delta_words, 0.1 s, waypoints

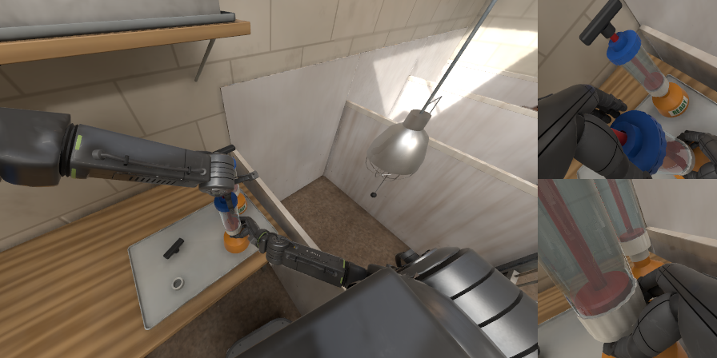R -132 623 328, -89 45 5, 4 -3 100, 33, tips 12 11 104, 18 57 104, 4 56 105, -10 59 102, -23 58 91. L -129 438 325, 5 99 -8, 49 -10 -87, 81, tips 13 11 103, 18 -90 104, 3 -89 106, -11 -90 102, -24 -88 86. Base. Camera 1569, 0 73 68, 100 0 0

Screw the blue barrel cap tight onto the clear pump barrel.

R down 1 tipnear 1 tipleft 1 close 14t501536489i500487496m500491496r499496499l496496500 L right 1 near 1 ccw 19t500500500i500500500m500500500r500500500l500500500 B500500500
